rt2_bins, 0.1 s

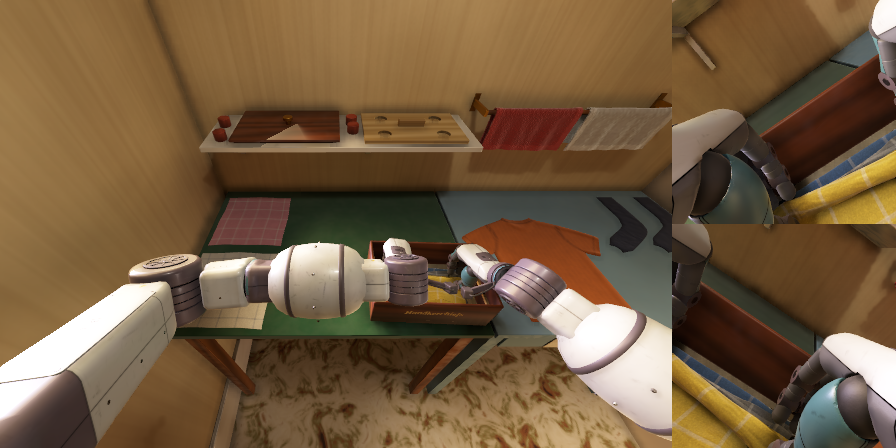R 588 -341 59, 17 -1 -99, 99 -3 17, 18, tips 22 39 153, 30 77 155, 6 77 155. L 606 -162 60, 17 0 -98, -98 6 -17, 17, tips 21 -39 153, 30 -77 155, 6 -77 155. Base. Head 0 46. Camera 187 0 683, 70 0 -72, 0 -100 0

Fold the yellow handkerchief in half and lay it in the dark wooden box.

0 130 128 128 128 127 128 216 128 128 128 128 128 128 128 128 128 130 128 128 128 127 128 219 128 128 128 128 128 128 128 128 128 128 128 128 128 128
